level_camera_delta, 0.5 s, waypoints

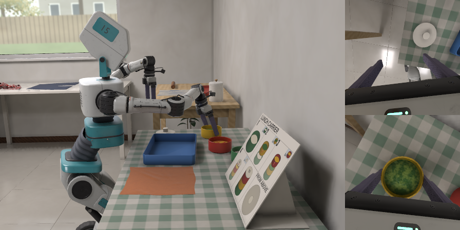R 214 532 1926, 32 94 11, 32 0 -95, 117. L -145 396 2103, 0 100 0, 31 0 -95, 128. Base. Camera 571, -1 22 98, 100 3 0

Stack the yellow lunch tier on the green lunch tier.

R513442446500506500493
